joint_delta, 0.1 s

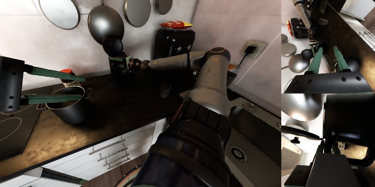R joints 5 101 -18 112 -38 -16 -135, 557 -423 235, 99 13 -8, -8 -1 -100, 25. L joints 103 19 -66 107 -77 62 -73, 338 -127 322, 6 -78 -62, -19 61 -77, 38. Torso joints 362. Camera 90 -69 478, 43 -60 -67, -81 -59 0

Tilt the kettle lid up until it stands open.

R298515685438522464489475 L497504499507497497502500 T503
